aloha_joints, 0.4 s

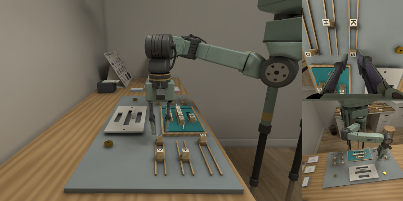R joints 51 102 -84 111 -76 91 -17, 681 46 82, 0 0 -100, 98 -21 0, 27. Torso joints 616. Base. Camera 811 582 340, -18 -94 -30, -98 19 -2
[0.887, 1.785, -1.472, 1.932, -1.334, 1.590, -0.297, 0.23, 0.616, 0.000, 0.000, 0.000]

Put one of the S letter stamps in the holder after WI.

[0.887, 1.781, -1.475, 1.933, -1.343, 1.583, -0.297, 0.23, 0.615, 0.000, 0.000, 0.000]
